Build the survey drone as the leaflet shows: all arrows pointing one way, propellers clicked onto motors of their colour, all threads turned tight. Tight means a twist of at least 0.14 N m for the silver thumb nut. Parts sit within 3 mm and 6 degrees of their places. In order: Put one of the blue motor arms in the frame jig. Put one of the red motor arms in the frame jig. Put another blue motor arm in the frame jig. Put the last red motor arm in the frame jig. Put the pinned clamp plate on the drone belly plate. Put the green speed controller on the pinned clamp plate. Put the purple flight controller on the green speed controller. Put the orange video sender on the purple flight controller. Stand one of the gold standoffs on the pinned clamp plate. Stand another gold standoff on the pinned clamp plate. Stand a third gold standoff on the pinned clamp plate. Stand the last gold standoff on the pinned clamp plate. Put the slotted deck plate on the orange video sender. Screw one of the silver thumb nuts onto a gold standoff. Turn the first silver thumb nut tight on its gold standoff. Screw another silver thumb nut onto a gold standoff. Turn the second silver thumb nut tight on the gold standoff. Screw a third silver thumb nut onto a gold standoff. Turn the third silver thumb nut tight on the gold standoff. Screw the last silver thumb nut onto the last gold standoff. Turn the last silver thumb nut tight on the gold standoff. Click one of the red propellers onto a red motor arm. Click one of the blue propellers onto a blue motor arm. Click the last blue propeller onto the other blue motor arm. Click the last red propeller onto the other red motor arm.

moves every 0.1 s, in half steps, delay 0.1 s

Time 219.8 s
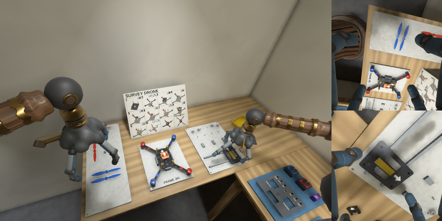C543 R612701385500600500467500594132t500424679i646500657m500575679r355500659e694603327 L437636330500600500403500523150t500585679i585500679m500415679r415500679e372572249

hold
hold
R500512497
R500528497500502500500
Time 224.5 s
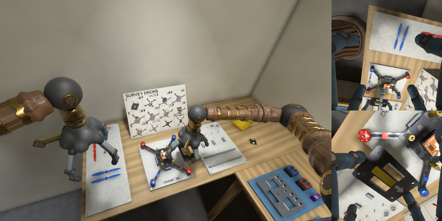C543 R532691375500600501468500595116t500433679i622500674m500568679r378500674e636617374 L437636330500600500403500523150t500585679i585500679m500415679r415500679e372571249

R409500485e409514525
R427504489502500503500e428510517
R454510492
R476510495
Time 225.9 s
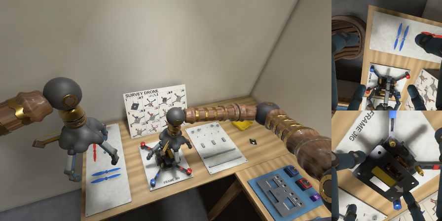C543 R514693372499600501468498595116t500433679i622500674m500568679r378500674e619620378 L437636330500600500403500523150t500585679i585500679m500415679r415500679e372571249

hold
R487502500
R473504500
R470504500500498500500
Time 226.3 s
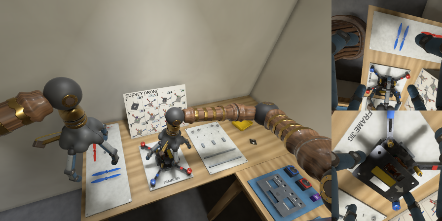C543 R511694372499600501468499595116t500433679i622500674m500568679r378500674e616620379 L437636330500600500403500523150t500585679i585500679m500415679r415500679e372571249

R474502502
R484502499
R497504500
R503504498
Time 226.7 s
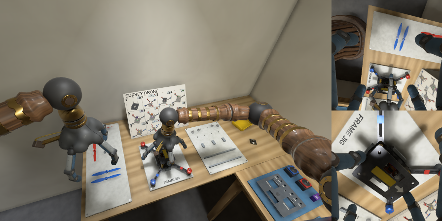C543 R507695373500600501467499594116t500433679i622500674m500568679r378500674e612621379 L437636330500600500403500523150t500585679i585500679m500415679r415500679e372571249

R503504498
R503508498
R502512499e497500500
R502512499
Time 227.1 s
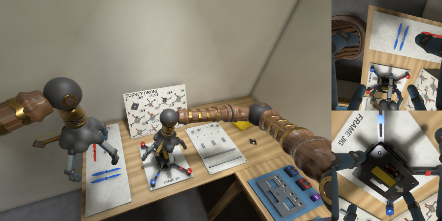C543 R507697373499600501467499594116t500433679i622500674m500568679r378500674e612621379 L437636330500600500403500523150t500585679i585500679m500415679r415500679e372571249

R503510500
hold
R503500498
hold
hold
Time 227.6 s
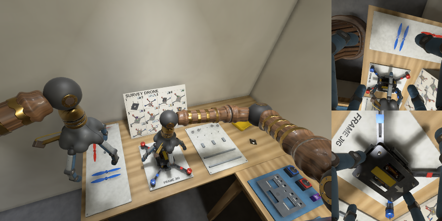C543 R507698373499600501467499594116t500433679i622500674m500568679r378500674e612622378 L437636330500600500403500523150t500585679i585500679m500415679r415500679e372571249

Rt500504500m500494499
Rt500501500m500498500
Rt500499500m500501500
Rt500499500m500501500
R503500500500500500500t500498500m500502500
Rt500498500m500502500
Rt500494500i504500498m500506500r496500498
Rt500493500i514500492m500507500r486500492
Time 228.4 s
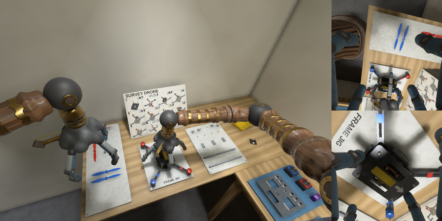C543 R507698373499600501467499594121t500430679i622500674m500570679r378500674e612622378 L437636330500600500403500523150t500585679i585500679m500415679r415500679e372571249

Ri516500490r484500490
Ri515500489r484500489
R503496498i511500491r489500491
R503488498i509500493r492500493
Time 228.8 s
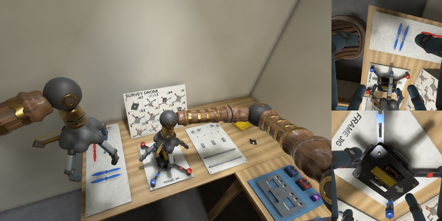C543 R507698373499600501467499594134t500423679i638500664m500576679r361500664e612622378 L437636330500600500403500523150t500585679i585500679m500415679r415500679e372571249

R502476499r495500495
R502460499
R502448499i501500499
R502454499r499500499e496476511
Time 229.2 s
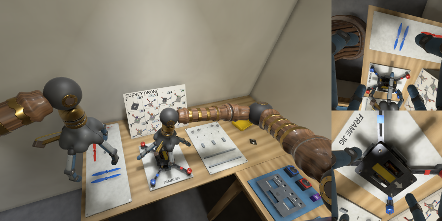C543 R507692373499600501467499594134t500423679i646500658m500577679r355500658e612619380 L437636330500600500403500523150t500585679i585500679m500415679r415500679e372571249

R503470498e496480508
R503484498
hold
hold
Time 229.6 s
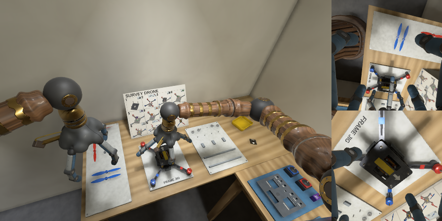C543 R507686373499600501467499594134t500423679i646500657m500577679r355500657e612616381 L437636330500600500403500523150t500585679i585500679m500415679r415500679e372571249

R502500499
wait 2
Rt500498501i498500502m500502501r501500502
Rt500490502i490500508m500510502r509500508
Rt500482503i477500516m500521502r523500516
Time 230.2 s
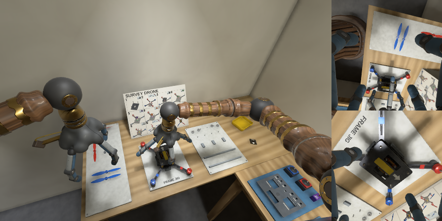C543 R507686373499600501467499594137t500422679i645500658m500578679r354500658e612616381 L437636330500600500403500523150t500585679i585500679m500415679r415500679e372571249

Rt500475501i469500519m500527500r532500519
Rt500480499i473500514m500523498r528500514
Rt500485497
Rt500491498
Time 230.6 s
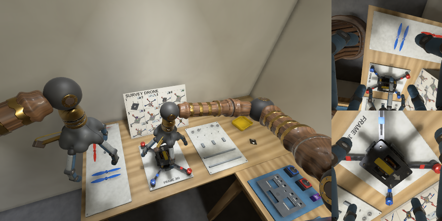C543 R507686373499600501467499594191t500395681i614500678m500606680r386500677e612616381 L437636330500600500403500523150t500585679i585500679m500415679r415500679e372571249

Rt500495499r502500501
Rt500499500m500501500
R510500503500496500500t500510500i494500500m500495500r507500500
R518500511500490500500t500513500i488500500m500489500r512500500
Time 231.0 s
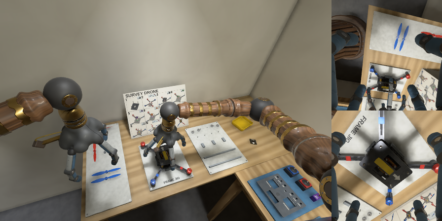C543 R507686373499600501467499594196t500389679i610500679m500609679r390500679e612616381 L437636330500600500403500523150t500585679i585500679m500415679r415500679e372571249

R535504524500480500500i489500500m500488500r512500500
R559508539500466500500t500508500i489500500m500489500r512500500
R577510553500456500500t500505500i489500500m500489500r512500500e570476493
R588510561500448500500t500505500i489500500m500489500r512500500e577470490
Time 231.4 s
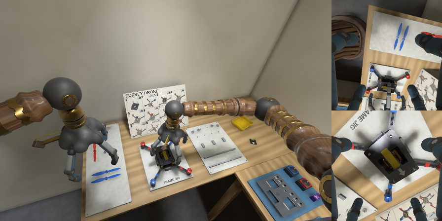C543 R517688380499600501448499586172t500404679i596500679m500595679r406500679e624613379 L437636330500600500403500523150t500585679i585500679m500415679r415500679e372571249

R593512565500446500500t500505500i489500500m500489500r512500500e579468486
R593512565499444498500t500507500i489500500m500489500r512500500
R592512566500444497500t500508500i489500500m500489500r512500500
R592512566502444499500t500509500i489500500m500489500r512500500e560474480
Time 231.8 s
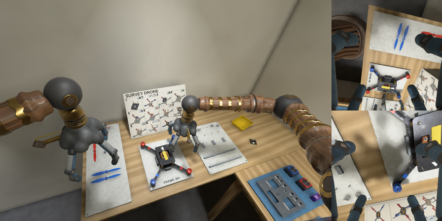C543 R537691394499600500418499557151t500411679i582500679m500582679r420500679e641606376 L437636330500600500403500523150t500585679i585500679m500415679r415500679e372571249

R592512566500444500500t500509500i489500500m500489500r512500500e556472481
R592512566500446500500t500509500i489500500m500488500r512500500e548474481
R592512566502446499500t500509500i488500500m500488500r512500500e541480482
R592512563502444499500t500509500i488500500m500488500r512500500e538482481
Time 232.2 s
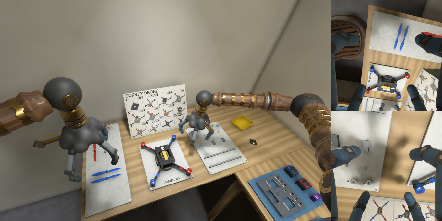C543 R557694410499600500401499517127t500422679i569500679m500568679r434500679e653601371 L437636330500600500403500523150t500585679i585500679m500415679r415500679e372571249

R592512563502444499500t500509500i488500500m500488500r512500500e532484483
R591512565502444499500t500511500i488500500m500488500r512500500e526488485
R591512565502444499500t500512500i487500500m500487500r512500500e520492487
R592512566502444499500t500512500i487500500m500487500r512500500e516492491
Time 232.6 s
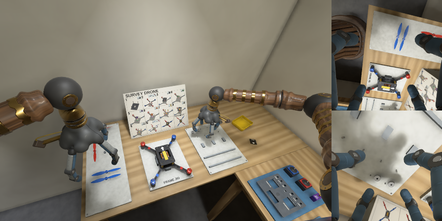C543 R577697424500600500403500474100t500435679i555500679m500554679r448500679e661598366 L437636330500600500403500523150t500585679i585500679m500415679r415500679e372571249

R589510563502446499500t500513500i487500500m500487500r512500500e511494494
R584510559502448499500t500513500i487500500m500487500r512500500e506502495
R574508552502454499500t500513500i487500500m500487500r513500500e500502500
R558508541502462499500t500513500i487500500m500487500r513500500e495502504
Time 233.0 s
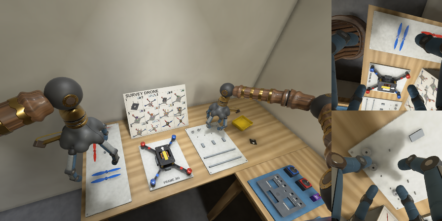C543 R596700439500600500422500438069t500451679i540500679m500539679r462500679e663597365 L437636330500600500403500523150t500585679i585500679m500415679r415500679e372571249

R542504529502474499500t500513499i488500499m500492499r506500499
R526502518502484499500t500514499i493500499m500493499r506500499
R513500508502490499500t500513499i495500499m500495499
Rt500502499i495500498m500495498r505500498
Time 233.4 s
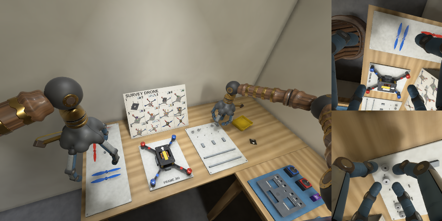C543 R605701445500600500434500425042t500467679i528500679m500529679r472500679e663597365 L437636330500600500403500523150t500585679i585500679m500415679r415500679e372571249

Rt500506496i485500494m500485494r515500494
Rt500503501i499500501m500499501r501500501
Rt500506499i495500498m500494498r505500498
Rt500511496i489500493m500488493r511500494
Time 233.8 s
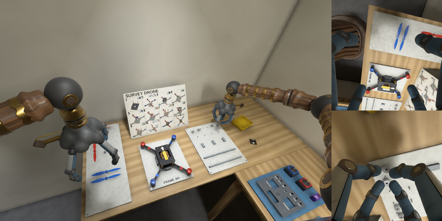C543 R605701445500600500435500424027t500474678i520500677m500520677r480500676e663597365 L437636330500600500403500523150t500585679i585500679m500415679r415500679e372571249

Rt500500501i505500502m500505502r495500502
R498498497
Rm500512506
Ri505500502r495500502
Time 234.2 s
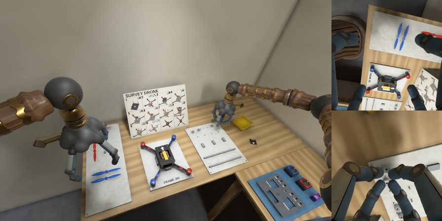C543 R605701445500600500435500424028t500475678i523500678m500523678r477500678e663597365 L437636330500600500403500523150t500585679i585500679m500415679r415500679e372571249

hold
hold
R500512500
R500526500
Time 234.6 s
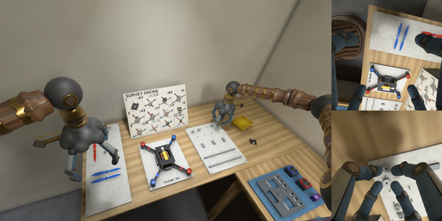C543 R605702445500600500435500424032t500474679i526500679m500525679r474500679e663598365 L437636330500600500403500523150t500585679i585500679m500415679r415500679e372571249

R500536500
R500538500
R500532497e486518505
R500518497e489508506
